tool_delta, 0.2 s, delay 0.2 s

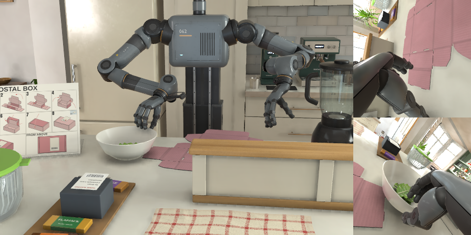R -127 509 1658, -21 94 -28, -58 -35 -74, 31, tips 17 23 123, 26 70 125, 6 70 124, -15 71 121. L 395 464 1571, 30 92 -26, 85 -13 50, 96, tips 17 13 122, 29 -106 123, 6 -107 125, -18 -107 121. Base. Camera 1515, 0 27 96, 100 2 0

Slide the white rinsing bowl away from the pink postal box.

R500500523500500500489t500505500i500492500m500492500r500492500 L500500500 B500500500
